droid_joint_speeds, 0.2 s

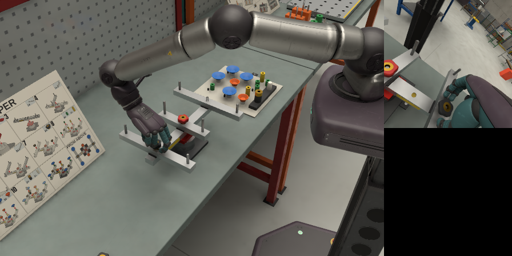R joints -25 77 -21 44 -143 -96 19, 563 199 122, 0 0 -100, -97 24 0, 41, tips 15 19 124, 24 75 125, 6 75 125, -10 41 66, -22 39 59. Torso joints 864. Base. Camera 165 952 909, 27 -71 -65, -94 -35 0

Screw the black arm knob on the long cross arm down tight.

[-0.05, 0.05, -0.03, -0.11, -0.14, -0.11, -0.22, 0.58, 0.000, 0.000, 0.000, 0.000, 0.000, 0.000, 0.000, 0.000, 0.000, 0.000, 0.000, 0.000, 0.000, 0.000, 0.000, 0.000, 0.000, 0.000, 0.00]
